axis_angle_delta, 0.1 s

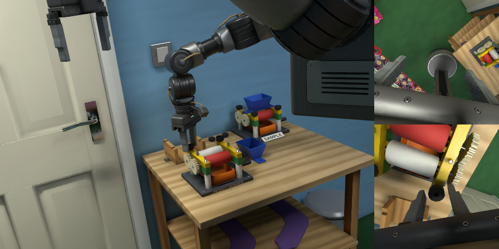R 588 -168 120, 0 0 -100, 1 100 0, 41. L 556 225 518, 0 0 -100, 0 -100 0, 110. Base. Camera -55 778 611, 53 -78 -34, -84 -52 -12

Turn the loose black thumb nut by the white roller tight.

right position: -0.1 0.1 0.0; rotation: 0.00 0.00 1.00 30.2
left position: 0.0 0.0 0.0
base: 0.0 0.0 0.0
